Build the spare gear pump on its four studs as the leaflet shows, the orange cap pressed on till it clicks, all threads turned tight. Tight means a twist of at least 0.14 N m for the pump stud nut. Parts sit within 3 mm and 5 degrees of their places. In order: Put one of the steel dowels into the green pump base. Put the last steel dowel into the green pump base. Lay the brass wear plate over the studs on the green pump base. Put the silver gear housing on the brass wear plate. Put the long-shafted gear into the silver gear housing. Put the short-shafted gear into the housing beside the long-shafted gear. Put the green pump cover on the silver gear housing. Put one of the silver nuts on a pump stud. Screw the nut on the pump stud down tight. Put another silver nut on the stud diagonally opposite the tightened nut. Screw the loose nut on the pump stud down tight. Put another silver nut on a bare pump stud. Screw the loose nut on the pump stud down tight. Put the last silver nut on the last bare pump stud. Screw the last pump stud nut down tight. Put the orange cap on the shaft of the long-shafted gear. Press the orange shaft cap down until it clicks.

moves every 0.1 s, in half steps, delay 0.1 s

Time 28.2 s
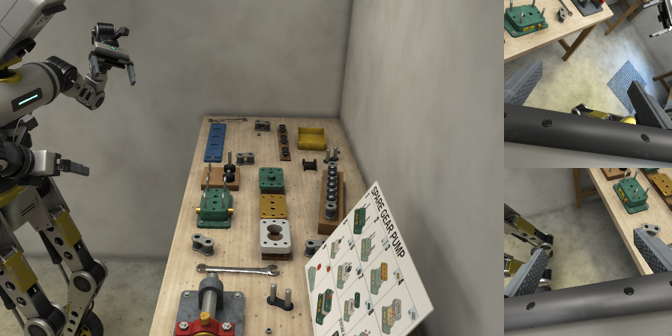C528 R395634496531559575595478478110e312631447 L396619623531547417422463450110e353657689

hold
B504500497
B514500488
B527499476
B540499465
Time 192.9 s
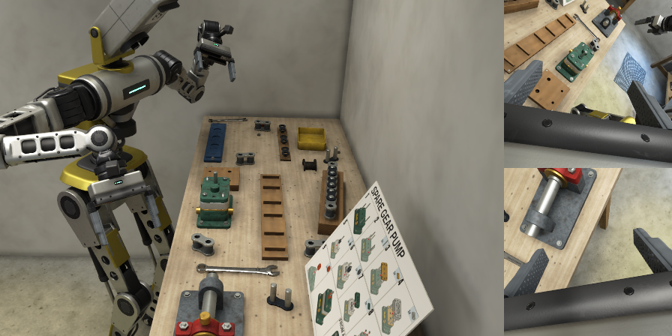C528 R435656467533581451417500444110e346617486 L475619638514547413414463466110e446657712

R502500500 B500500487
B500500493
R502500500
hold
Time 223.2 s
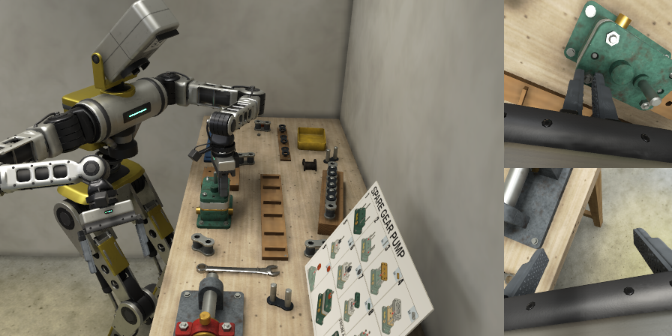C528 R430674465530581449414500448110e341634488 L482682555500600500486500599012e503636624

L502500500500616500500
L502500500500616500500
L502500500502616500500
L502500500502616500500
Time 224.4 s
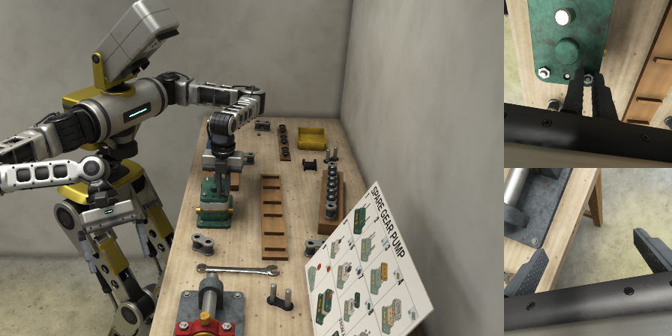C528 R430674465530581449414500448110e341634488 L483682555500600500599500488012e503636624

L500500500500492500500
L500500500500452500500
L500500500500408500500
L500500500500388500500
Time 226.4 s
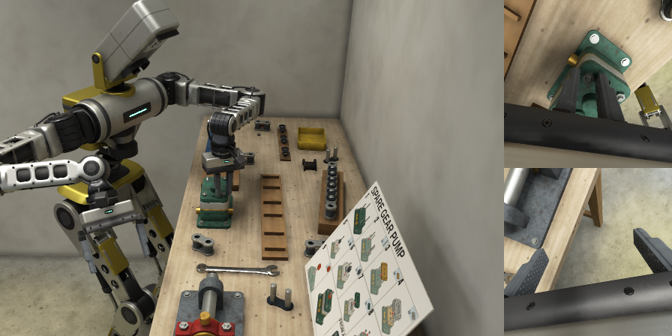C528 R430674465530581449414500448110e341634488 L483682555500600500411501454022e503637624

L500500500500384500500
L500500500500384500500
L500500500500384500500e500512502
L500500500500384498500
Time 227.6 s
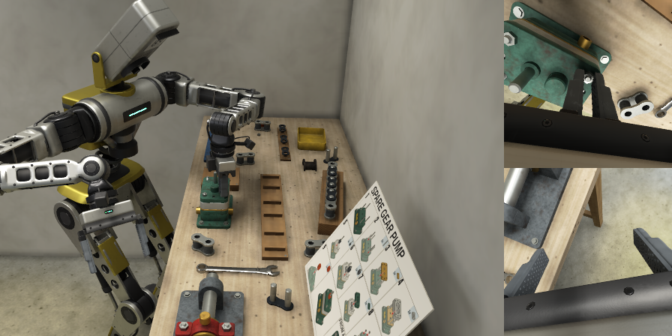C528 R430674465530581449414500448110e341634488 L483682555500600500516500401012e503638623

L500500500500616500500
L500500500500616500500
L500500500502616500500
L500500500502616500500
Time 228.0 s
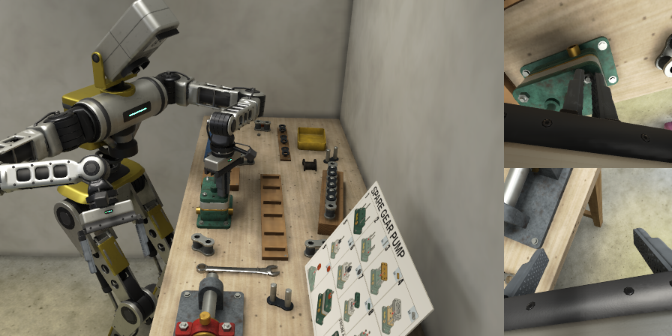C528 R430674465530581449414500448110e341634488 L483682555501600500435500424012e503638623

L500500500500616500500
L500500500500616500500
L500500500502616500500
L500500500502616500500
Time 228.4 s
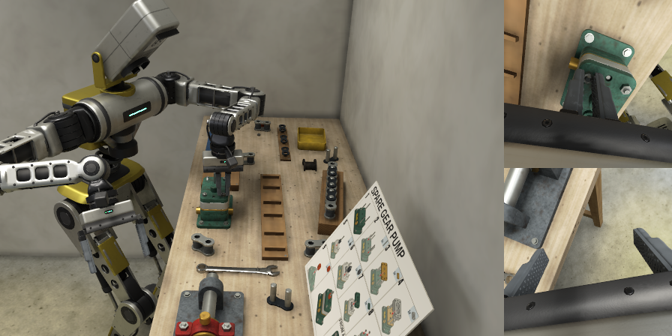C528 R430674465530581449414500448110e341634488 L483682555501600500400501501012e503637624

L500500500502616502500
L500500500500618502500
L500500500500618502500
L500500500500616500500
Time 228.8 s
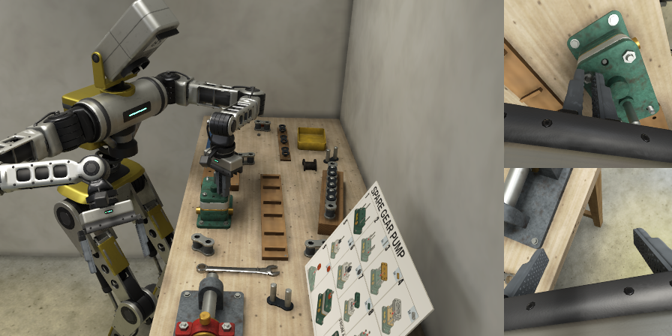C528 R430674465530581449414500448110e341634488 L483682555500600500437500578012e503636624

L500500500500616500500
L500500500502616500500
L500500500502616500500
L500500500502616500500
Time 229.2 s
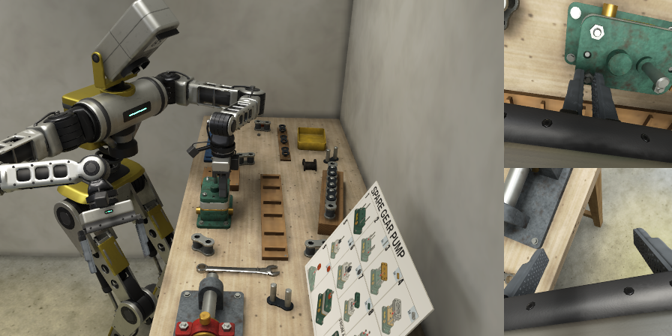C528 R430674465530581449414500448110e341634488 L483682555500600500518500598012e503636624

L500500500502616500500
L500500500502616500500
L500500500500616500500
L500500500500616500500
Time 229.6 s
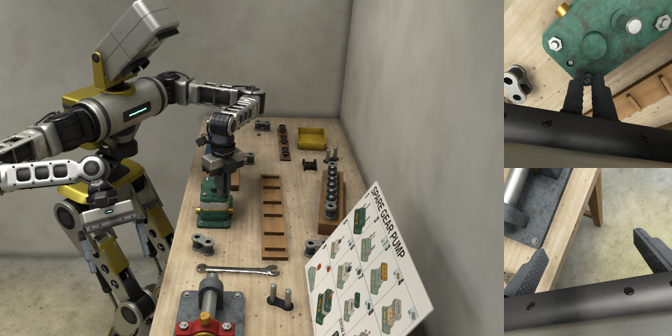C528 R430674465530581449414500448110e341634488 L483682555500600500587500549012e503636624

L500500500502610500500
L500500500502568500500
L500500500500524500500
hold
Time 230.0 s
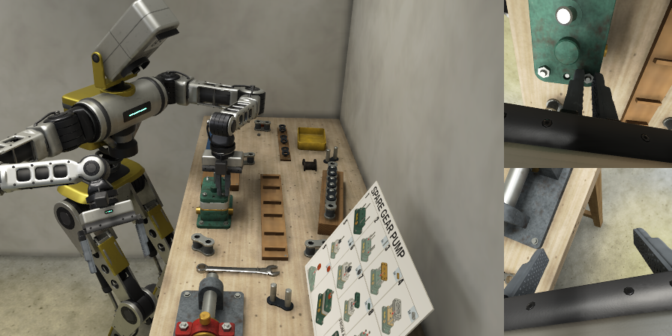C528 R430674465530581449414500448110e341634488 L483682555500600500599500489012e503635624

hold
L500500500500500500510
L500500500500492500500
L500500500500452500500
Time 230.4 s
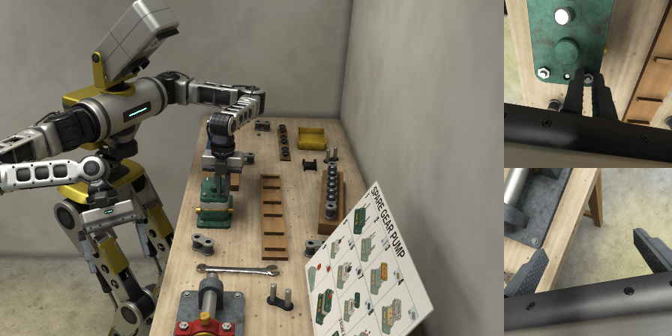C528 R430674465530581449414500448110e341634488 L483682555500600500599500489022e503635624

L500500500500408500500
L500500500500388500500
L500500500500384500500
L500502500500384500500
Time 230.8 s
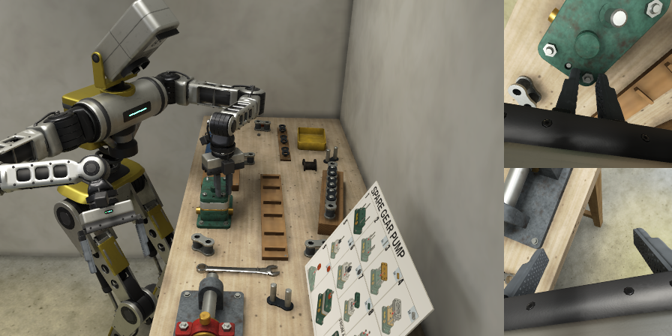C528 R430674465530581449414500448110e341634488 L483682555500600500585500553022e503636624

L500502500500384500500
L500500500498384500500
L500498500498384498500
L500500500500384500500
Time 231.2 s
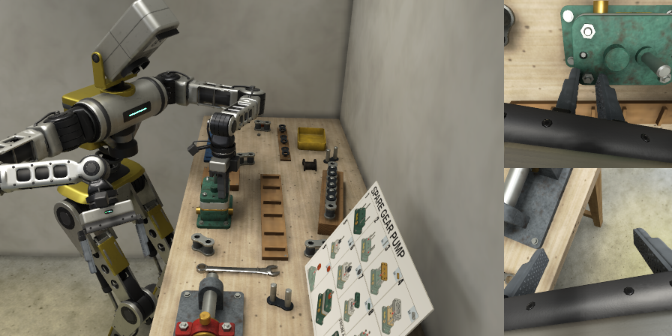C528 R430674465530581449414500448110e341634488 L483682555500600500514500599022e503636624

L500500500500384500500
L500500500500384500500
L500500500500384500500
L500500500500382500500
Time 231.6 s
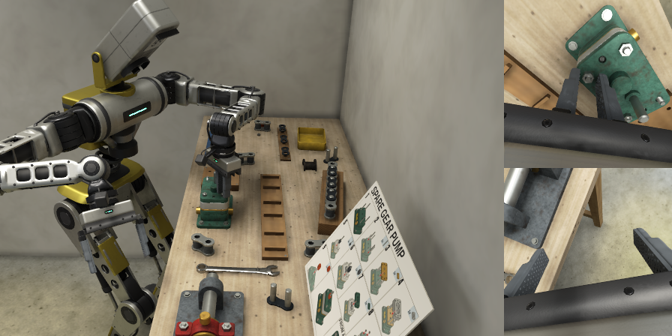C528 R430674465530581449414500448110e341634488 L483682555500600500433500575022e503636624

L500500500500382500500
L500500500500384498500
L500500500500384498500
L500500500498384500500
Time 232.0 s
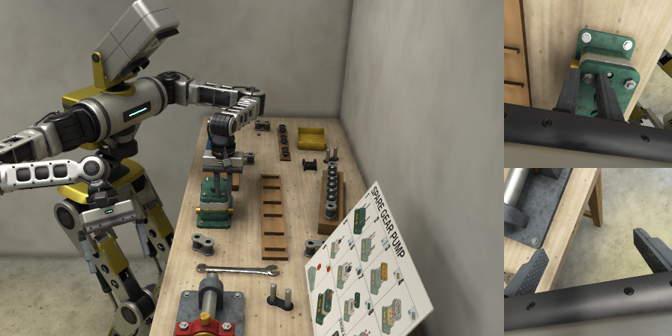C528 R430674465530581449414500448110e341634488 L483682555500600501400500496022e503637623

L500500500498384500500
L500500500500384500500
L500500500500384500500
L500500500500384500500
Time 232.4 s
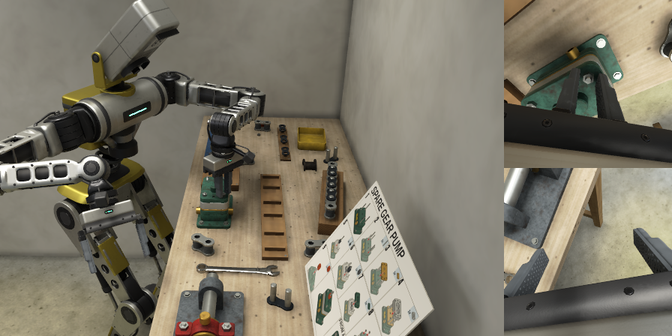C528 R430674465530581449414500448110e341634488 L483682555500600500438500421022e503637624

L500500500500384500500
L500500500500384500500
L500500500500392500500
L500500500500432500500
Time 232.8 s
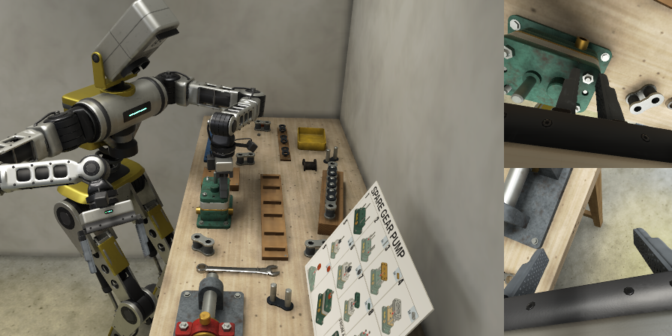C528 R430674465530581449414500448110e341634488 L483682555500600500520500402022e503638624

L500500500502474500478
hold
L500500500500508500500
L500500500500548500500
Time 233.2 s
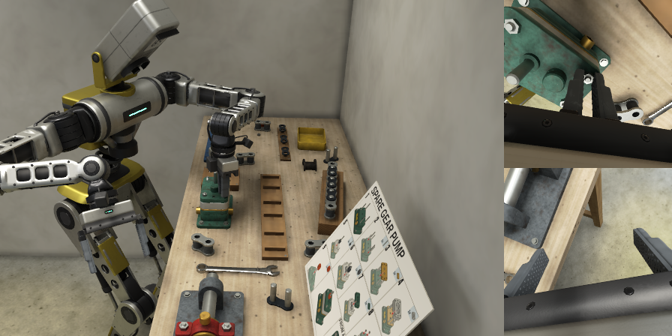C528 R430674465530581449414500448110e341634488 L483682555500600500539500408012e503638623

L500500500500588500500
L500500500500608500500
L500500500500610500500
L500500500500610500500
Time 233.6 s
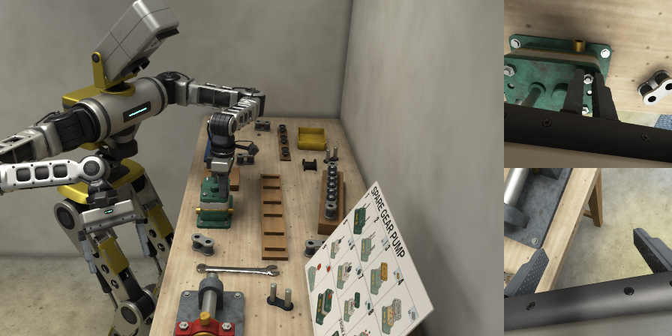C528 R430674465530581449414500448110e341634488 L483682555500600500476500403012e503637623

L500500500500610500500
L500500500500610500500
L500500502500610500500
L500500502500610500500
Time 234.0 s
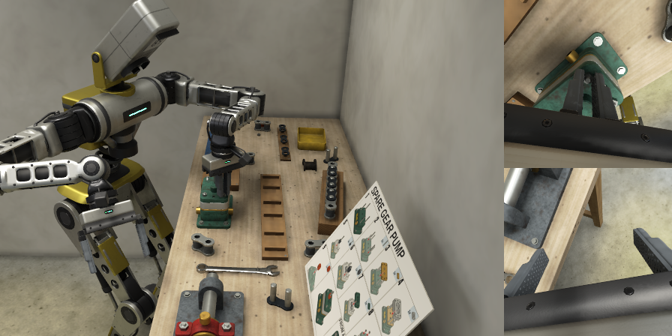C528 R430674465530581449414500448110e341634488 L483682555500600500412500452012e503637624

L500500502502610500500
L500500502502610500500
L500500502502612500500
L500500502502612500500
